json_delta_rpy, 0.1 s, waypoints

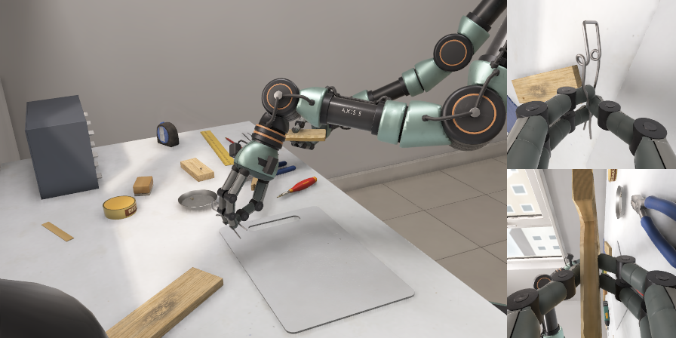R 587 99 855, 30 95 0, 1 0 -100, 9, tips 0 -14 146, 12 12 145, -12 13 147. L 550 545 847, 27 48 -84, -42 -73 -55, 0, tips 0 4 145, 12 -5 146, -12 -5 146. Camera 149 1296 1302, 39 -83 -39, -91 -41 -6

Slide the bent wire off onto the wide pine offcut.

{"right": {"position": {"x": -0.3, "y": -0.6, "z": 0.5}, "rotation": {"roll": 0.2, "pitch": 0.0, "yaw": 0.0}, "grip": 0.00, "thumb": {"thumb_x": 0.0, "thumb_y": 24.5, "thumb_z": -12.4}, "index": {"index_x": 0.0, "index_y": -18.1, "index_z": -8.9}, "middle": {"middle_x": 0.0, "middle_y": -22.2, "middle_z": -10.4}}, "left": {"position": {"x": 8.7, "y": 43.0, "z": -1.3}, "rotation": {"roll": 1.2, "pitch": -0.5, "yaw": -14.2}, "thumb": {"thumb_x": 0.0, "thumb_y": -7.0, "thumb_z": -3.1}, "index": {"index_x": 0.0, "index_y": 5.0, "index_z": -2.1}, "middle": {"middle_x": 0.0, "middle_y": 6.4, "middle_z": -2.6}}}
